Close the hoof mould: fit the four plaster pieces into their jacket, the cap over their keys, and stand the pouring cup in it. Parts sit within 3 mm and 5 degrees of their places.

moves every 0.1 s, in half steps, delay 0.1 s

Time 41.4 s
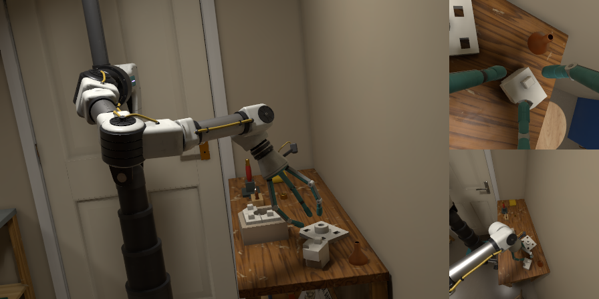C514 R539630557549585482488486402050t500468699i527516699m472516700e434555517

R500498500
hold
hold
R502502500502500508500t500502500i497498500m504498499
R505506495507500519500t500507499i492495499m509495498
R512514489511500534500t500500501i500500501m501500500
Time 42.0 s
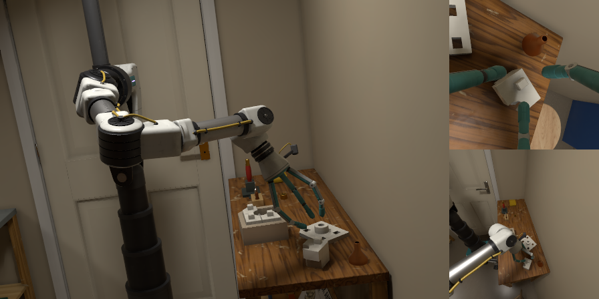C514 R540630555550585481490485402049t500469699i527515699m473515699e434555517

R517518484516500548500t500504499i495497499m505497499
R520522483520500555500t500501500i500500501m499501501
R522526482521500559500t500504499i495497499m504498499
R519528485519500553500t500500501i500500501m500500501
R516532488517500545500t500501500i498499499m502499500
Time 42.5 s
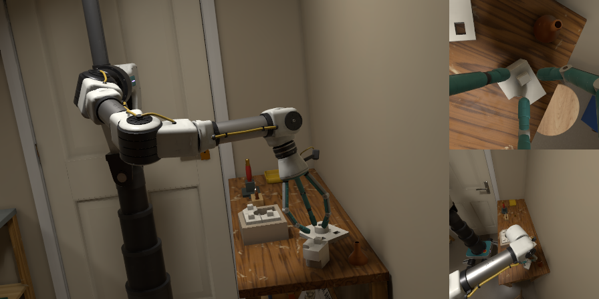C514 R542635552522597491493492401037t500474699i521512699m479512699e445556522

R509534494512500530500t500505499i492496498m507496499
R503536497506500517500t500504500i499499500m502499500
R500532500502500508500t500503499i496498499m504498499
R498522500t500499501i501501501m499500501
R498512500t500505501i495497501m505497501
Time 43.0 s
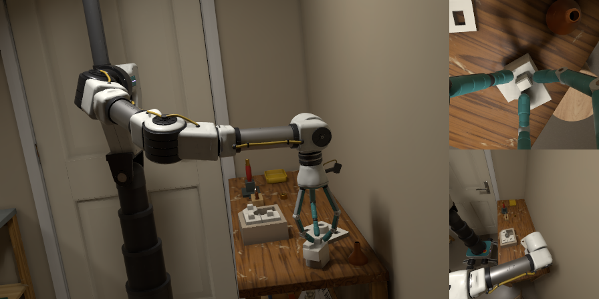C514 R542643551501600500494500400027t500479699i516509698m483510698e456559530

Rt500509501i498499501m502499501
Rt500505500i497498500m504498500
Rt500505500i497498500m504498500
hold
Rt500503499i497498499m503498499
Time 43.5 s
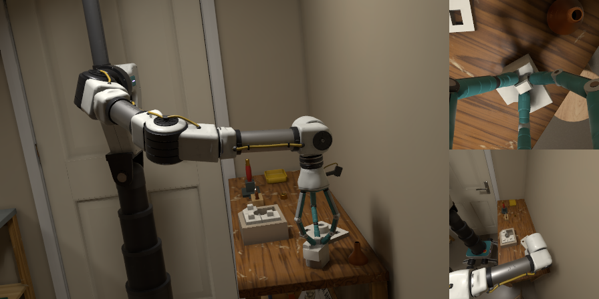C514 R543644551500600500494500400015t500486700i512507700m488508700e456560531

Rt500507497i491494496m509494496
Rt500512495i485491493m515491493
Rt500513495i485491493m515491493
Rt500512496m515491494
Ri486492494
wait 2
R497484503
R497462503
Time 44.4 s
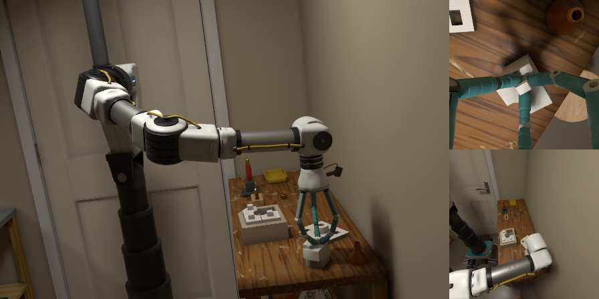C514 R543645551500600500494500400011t500488698i510506698m489507698e456560531

R499424502t500509497i488494496m511492496
R497390505t500507498i492496498m509491496
R494368516500496500500t500509497i491495497m511490495
R485366532500492500500t500510497i490494496m514489494
R474392568500482500500t500511496i489494495m515488493
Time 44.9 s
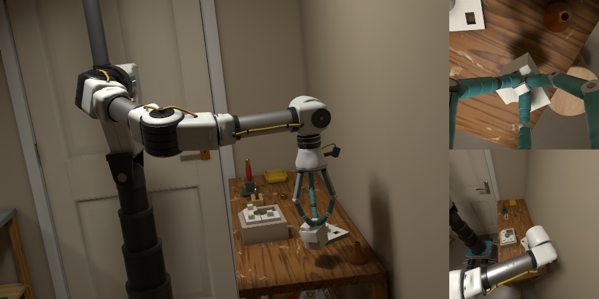C514 R542629552501600500494500400010t500488698i508505698m489507699e455555529

R459428601500474500500m514488493
R449462628500466502500
R444482640500464502500e516502513
R443492646500462502500e523504519
R442494646500462502500
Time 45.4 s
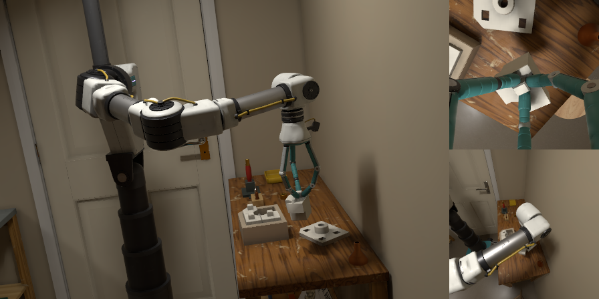C514 R535617572501600500513500401010t500488698i508505698m489507699e457551529

R440496647500462500500
R440496647500462500500
R441498644500462500500
R444500642500462502500i490494496m514487493
R446506633500464502500
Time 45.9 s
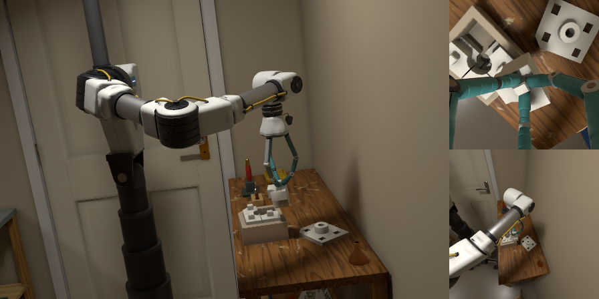C514 R524617601501600500538499408010t500488698i508505698m489507699e464552535

R452512621500468502500
R459514599500474500500
R469514574500480500500
R480510544
R489504523
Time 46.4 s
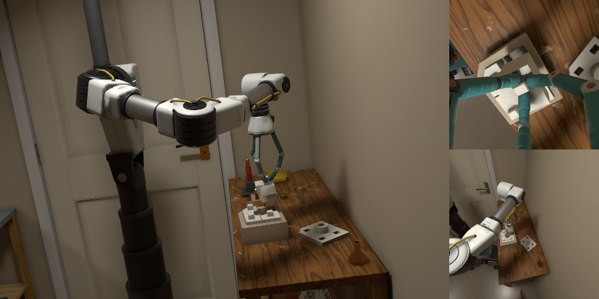C514 R517620622501600499555499417010t500488698i507505698m489507699e473555545

hold
R497496505502500500500
Ri491495496m514486492
hold
hold
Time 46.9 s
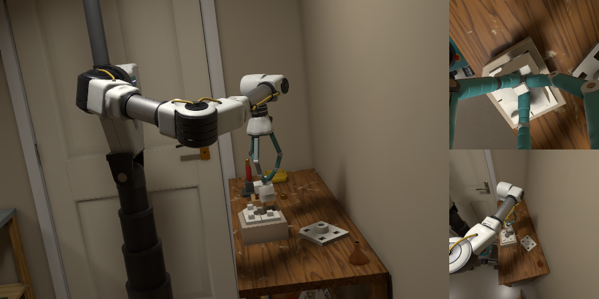C514 R516620623501600500557500418010t500488698i507505698m489506698e473556546

R502514500496500507500
R506530499491498515500t499512496i492495497
R508546498490498517500
R508552500491500515500
R505546503494500508500
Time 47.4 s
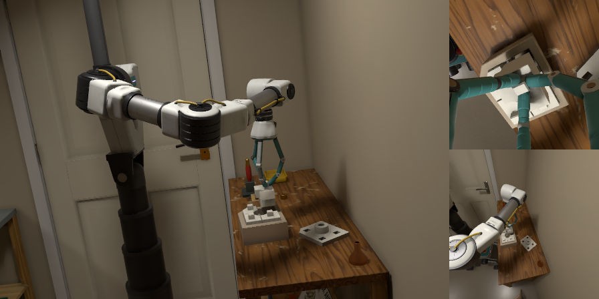C514 R517625623494600497557501418010t500488698i508505698m489506698e475557549

R504536507
R504528509
R502524510t499512496i493496497
R501526506
R499526502
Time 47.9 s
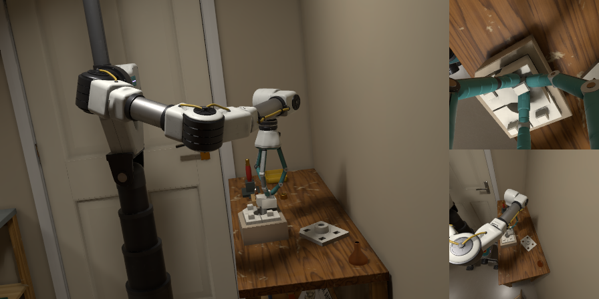C514 R518633623491599495557501418010t500488698i508505698m489506698e476561552

R499532502
R499536502
R499534502
R499528502
R499518502
